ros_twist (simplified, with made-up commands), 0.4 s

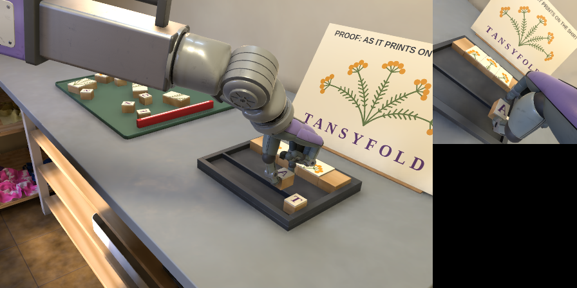R 569 -460 70, 0 1 -100, 100 2 0, 9, tips 16 27 122, 15 69 123, 7 33 70, -8 29 64, -17 31 57. Base. Camera 99 -868 443, 55 70 -46, 79 -61 2

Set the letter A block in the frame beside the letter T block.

twist: {linear: {x: 0.000, y: -0.009, z: -0.008}, angular: {x: 0.00, y: 0.00, z: 0.00}}
gripper: {position: 0.000}
thumb: {thumb_x: 0.000, thumb_y: 0.000, thumb_z: 0.000}
index: {index_x: 0.000, index_y: 0.000, index_z: 0.000}
middle: {middle_x: 0.000, middle_y: 0.000, middle_z: 0.000}
ring: {ring_x: 0.000, ring_y: 0.000, ring_z: 0.000}
little: {little_x: 0.000, little_y: 0.000, little_z: 0.000}
cmd_vel: {linear: {x: 0.000, y: 0.000}, angular: {z: 0.000}}
